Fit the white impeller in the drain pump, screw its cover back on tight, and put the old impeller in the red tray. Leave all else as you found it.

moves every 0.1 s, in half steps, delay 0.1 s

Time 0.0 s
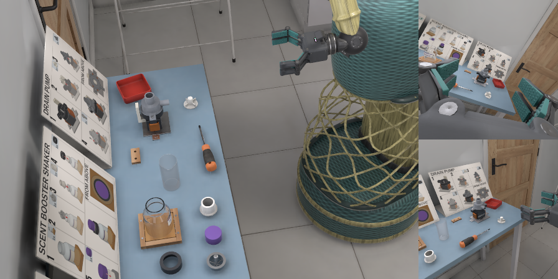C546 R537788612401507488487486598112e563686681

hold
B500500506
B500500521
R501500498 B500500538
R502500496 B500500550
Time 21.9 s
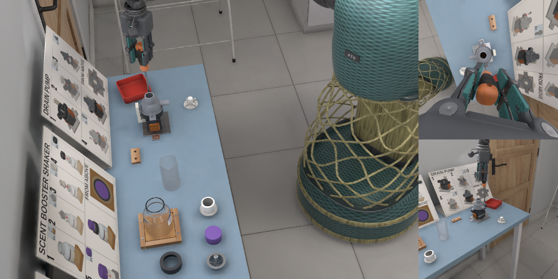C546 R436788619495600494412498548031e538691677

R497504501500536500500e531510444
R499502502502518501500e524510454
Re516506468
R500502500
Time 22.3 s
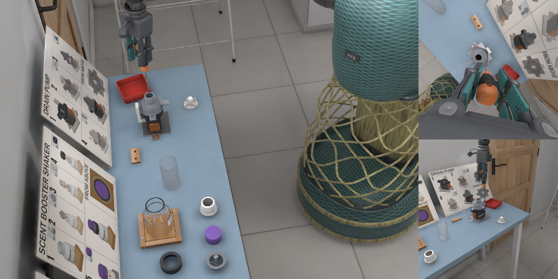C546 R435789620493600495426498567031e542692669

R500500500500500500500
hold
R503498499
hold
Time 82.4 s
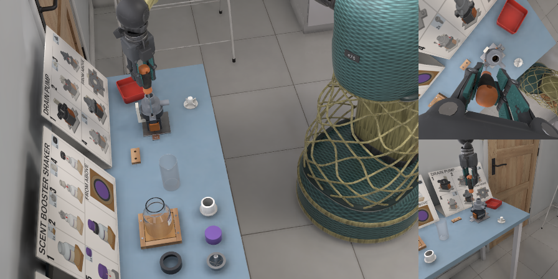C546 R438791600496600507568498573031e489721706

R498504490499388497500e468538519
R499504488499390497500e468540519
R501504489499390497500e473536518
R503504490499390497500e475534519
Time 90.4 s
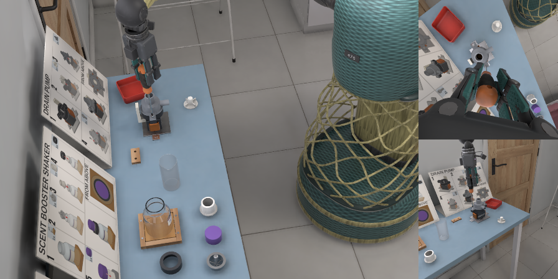C546 R442791601504600505585499447031e501709698

R489506499497384496500e453542530
R489506499497386496500e460540527
R490506497497388496500e464538522
R492506494499390497500e466538519
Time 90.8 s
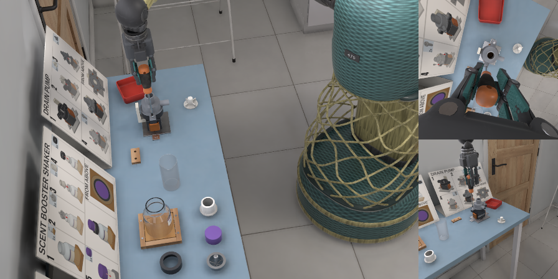C546 R440791601500600507595498531031e493717703

R493506492499392497500
R494506490499390497500
R496506491499390497500e471534517
R498504490498390499500e472536520
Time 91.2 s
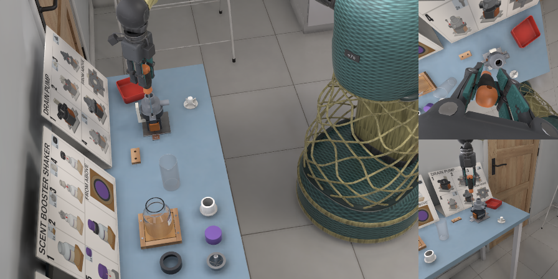C546 R438791599495600505542497591031e487723706

R501504489498390499500e473536518
R503504490498390499500e475536519
R503504490499398497500e477532515
R505504491499406497500e479530514
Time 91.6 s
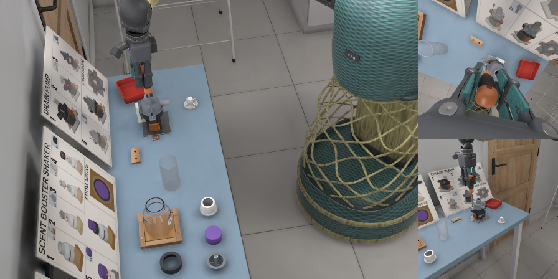C546 R438791597493600500453496588031e481732710

R505504494498422499500e484526514
R506504496496440498500
R504504497496460498500
R502504496498478499500
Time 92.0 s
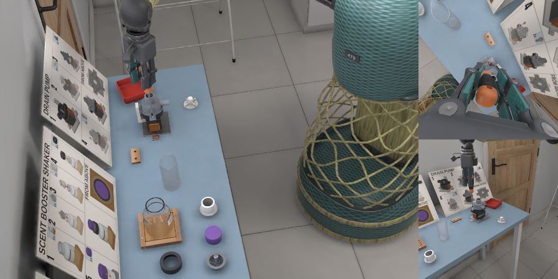C546 R439791596494600497420497560031e479735712

hold
R501504498498498499500
hold
hold
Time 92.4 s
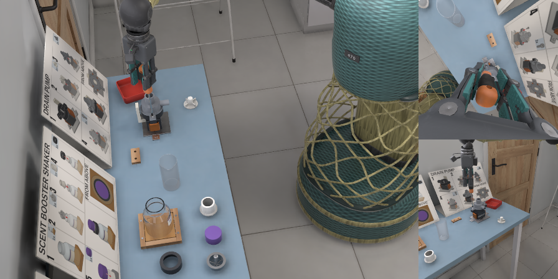C546 R439791596494600497416497554031e478736712

R501502498
R502494501
R502484501498504499500
R506470505497526501500
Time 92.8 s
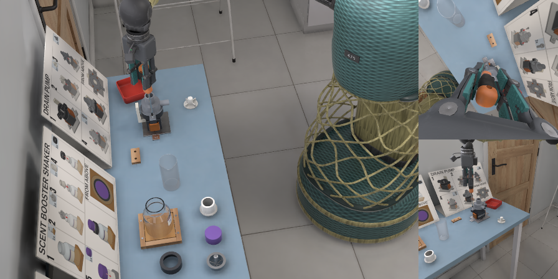C546 R439790596495600497416497555031e478736712

R515462510496550503500
R540468518494564508500e523460534
R562480524490574515500e530452547
R576492523490576520500e541442539
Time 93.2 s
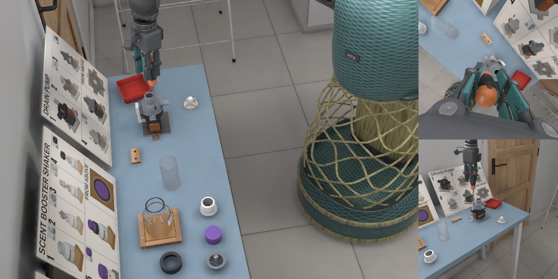C546 R445784599488599495444497583031e482730716

R584500516491574522500e550436516
R586514503496574525500e556430482
R582526492501576525500e562430444
R574536482503576524500e567436408
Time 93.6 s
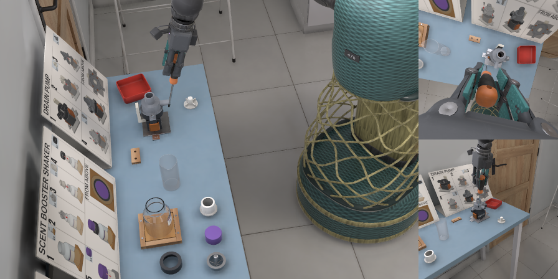C546 R463786601469595502498497600031e493716720

R568542472508576524500e570446379
R557544464511576523500e570464358
R549548457513574522500e563486348
R537550454516574522500e554512341
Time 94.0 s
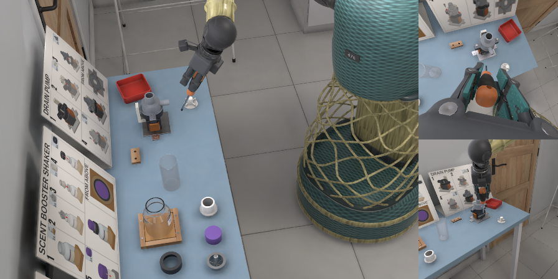C546 R477795595460587528554497584031e507704695

R526554453520576519500e544536338
R513556453521574515500e529560349
R502554456522568514500e513578368
R498552468518552509500
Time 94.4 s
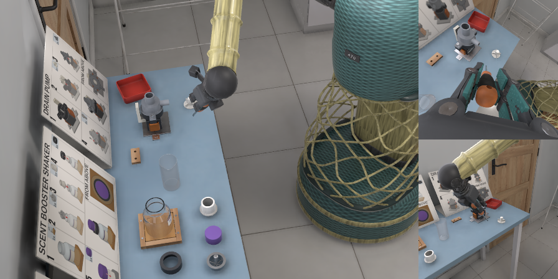C546 R481807585475576560591497541031e517712661

R497550480511534505500
R498546495505518503500
R500542500
R502538492
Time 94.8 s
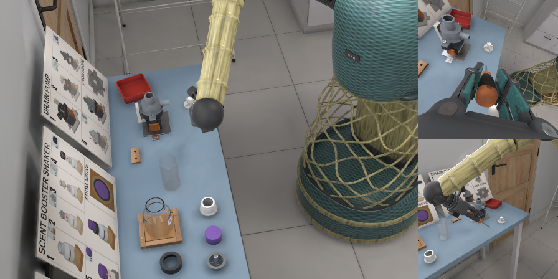C546 R481818581488570570598498519031e516725645

R504532479
R507538468
R509552464e494542468
R507560468
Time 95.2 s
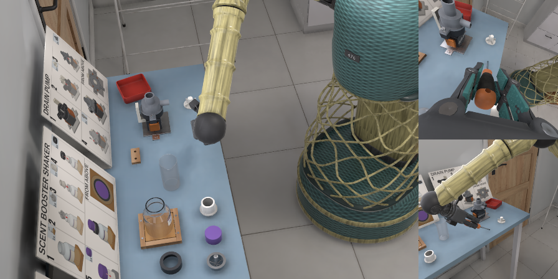C546 R482828574487570571598498519031e516733638

R505562473
R504558479
R504554484497500501500
R505544491
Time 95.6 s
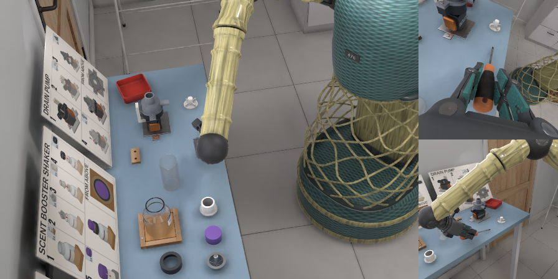C546 R483841570488570570598498519031e515742631

R503532495
R501520498
R500512500
R500506500
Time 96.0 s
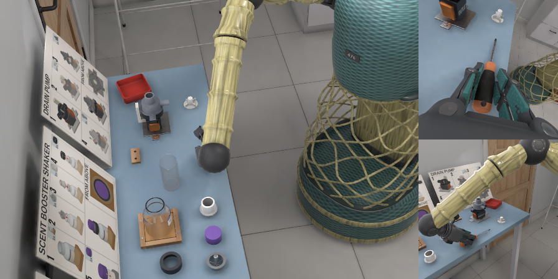C546 R483846569487570570598498519031e515745629

hold
hold
R500502500500500500519
hold
hold
